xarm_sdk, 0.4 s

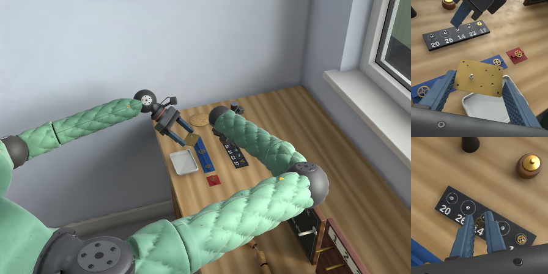R 962 -273 765, 45 -11 -89, -22 -97 1, 16. L 901 -100 807, -3 -76 -65, -100 5 -1, 69. Camera -273 -589 1872, 72 25 -65, 30 -95 -4
right.set_servo_cartesian([962.4, -273.5, 765.0, 179.7, -27.7, -12.8])
right.set_gripper_position(122)
left.set_servo_cartesian([901.1, -100.5, 806.5, -179.4, -49.4, -93.2])
left.set_gripper_position(533)

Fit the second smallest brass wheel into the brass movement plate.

right.set_servo_cartesian([925.8, -212.5, 808.2, 179.6, -27.9, 3.8])
right.set_gripper_position(0)
left.set_servo_cartesian([901.0, -100.4, 806.9, -179.4, -49.5, -93.2])
left.set_gripper_position(458)
